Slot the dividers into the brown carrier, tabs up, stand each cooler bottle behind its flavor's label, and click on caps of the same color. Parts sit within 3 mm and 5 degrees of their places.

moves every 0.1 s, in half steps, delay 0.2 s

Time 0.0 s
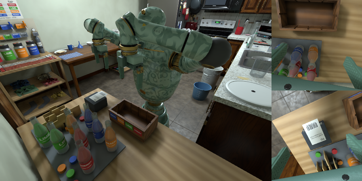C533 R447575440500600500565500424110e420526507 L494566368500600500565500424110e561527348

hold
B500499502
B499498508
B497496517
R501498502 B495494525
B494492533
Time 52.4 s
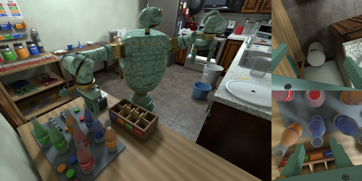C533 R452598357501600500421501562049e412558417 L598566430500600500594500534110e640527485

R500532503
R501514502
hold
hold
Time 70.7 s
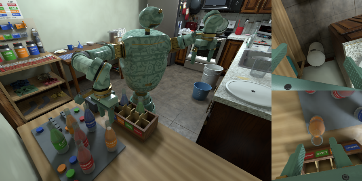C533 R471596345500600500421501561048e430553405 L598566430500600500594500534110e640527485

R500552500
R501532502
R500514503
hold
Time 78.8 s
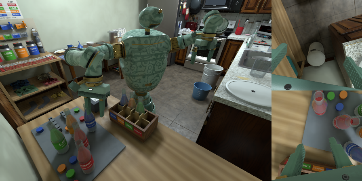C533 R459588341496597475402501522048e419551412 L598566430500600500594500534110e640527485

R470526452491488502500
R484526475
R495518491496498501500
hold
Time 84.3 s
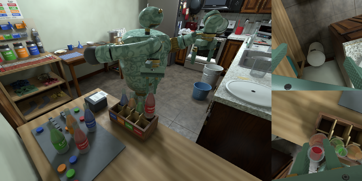C533 R519587379498594466400501509026e449546400 L598566429500600500594500534110e640527485

R498574501
R498566501
R500546503
R500526503
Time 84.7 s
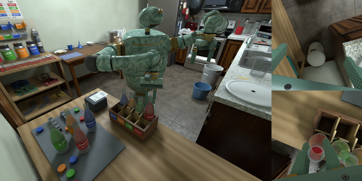C533 R519604378498594466400501510026e448557399 L598566429500600500594500534110e640527485

R500508503
R500500503
hold
hold
R498496501
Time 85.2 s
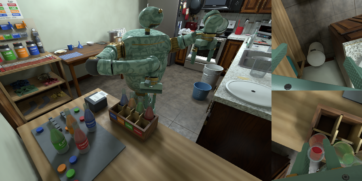C533 R519608378497594466400501510026e448559399 L598566430500600500594500534110e640527485

hold
hold
hold
R501500502500500500523
hold
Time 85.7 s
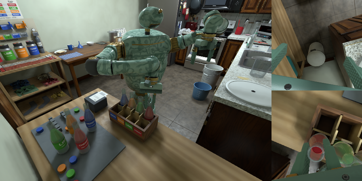C533 R519608378498594466400501510026e448559399 L598566429500600500594500534110e640527485

R500502503
hold
R498494501
R498478501
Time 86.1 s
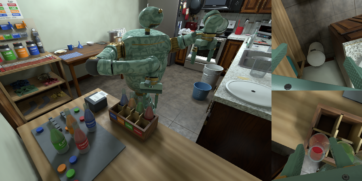C533 R519608379498594466400501510049e448559399 L598566430500600500594500534110e640527485

R498460491
R495444470503504500500
R487444445504506499500
R474464420504510499500
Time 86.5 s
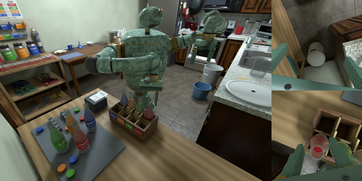C533 R519603377497594466400501510049e448557399 L598566430500600500594500534110e640527485

R453486411507514499500
R433496418510518499500
R416496432510518497500
R403496448510518497500
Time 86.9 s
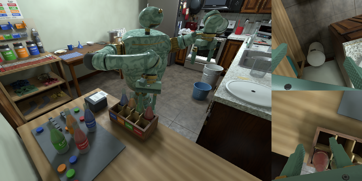C533 R512596360495596472402501518049e447552400 L598566429500600500594500534110e640527485

R397496459510520497500
R395496466510520497500
R393496473510520497500
R391496480510520497500
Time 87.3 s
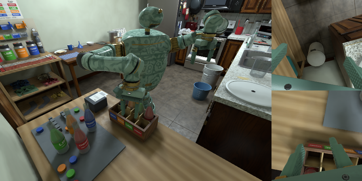C533 R489595348495598482406501534049e435553403 L598566430500600500594500534110e640527485

R390496486510520497500
R390496488510518497500
R390496491509518495500
R391496493509520495500
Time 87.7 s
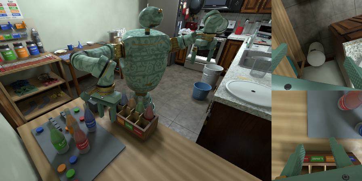C533 R465595344496600491412501547049e425552408 L598566430500600500594500534110e640527485

R397498496509518495500
R408498497507516496500
R425496498506512498500
R450496500504508499500
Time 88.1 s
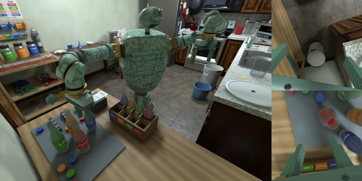C533 R446595343500600497418502557049e420552411 L598566430500600500594500534110e640527485

R472498501502506499500
hold
hold
hold
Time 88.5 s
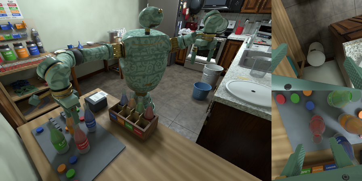C533 R436594343501600499421502562049e418552412 L598566430500600500594500534110e640527485

R498516501
R498534501
R498554501
R500562500
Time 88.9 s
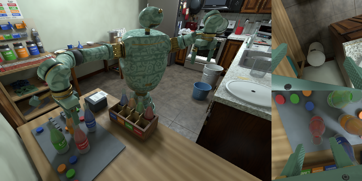C533 R436598343501600499421501562049e417554413 L598566430500600500594500534110e640527485

R500552500
R501532502
R500514503
hold
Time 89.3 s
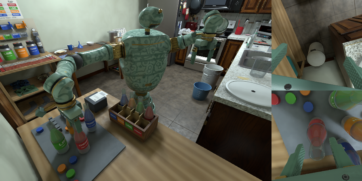C533 R436609343501600500421501562049e416559413 L598566429500600500594500534110e640527485

hold
R500498500500500500460
R500498500500500500460
R500498500500500500464
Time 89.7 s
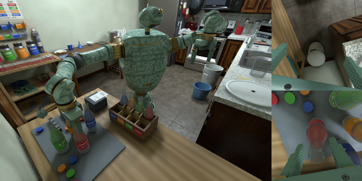C533 R436609343501600499421501562049e416559413 L598566430500600500594500534110e640527485

hold
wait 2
R501482502
R508464503
R534442513
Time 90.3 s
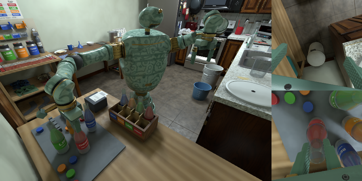C533 R436609343501600500421501562026e416559413 L598566430500600500594500534110e640527485

R565430524
R586432530
R595444532
R601454532
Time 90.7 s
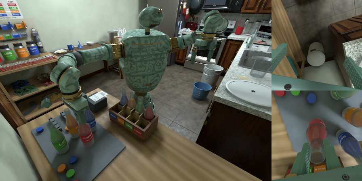C533 R445597346501600499421501562026e417555413 L598566430500600500594500534110e640527485

R604458535
R605462537
R605464537
R604466535
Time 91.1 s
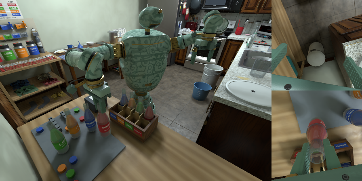C533 R466588353501600499421501562026e422550410 L598566429500600500594500534110e640527485

R604466535
R604470535
R603474538
R594480533
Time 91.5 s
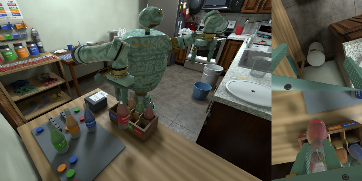C533 R489582360501600500421501562026e432547405 L598566429500600500594500534110e640527485

R579488528
R552498518
R529506512
R511504507
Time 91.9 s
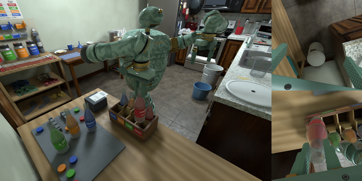C533 R507579367501600500421501562026e445545401 L598566429500600500594500534110e640527485

hold
hold
R500512500
R500528500
